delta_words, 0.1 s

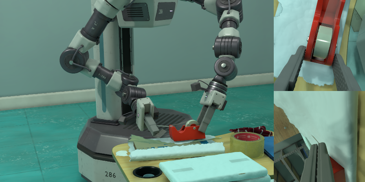R 55 419 1280, 33 40 -86, -6 91 40, 0. L 197 416 1305, -43 87 -24, -13 20 97, 47. Camera 737, -1 21 98, 100 3 0

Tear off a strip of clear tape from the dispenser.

R left 7 down 4 near 1 tipaway 1 cw 1 open 1 L right 5 down 3 away 1 tipaway 1 tipright 1 close 17
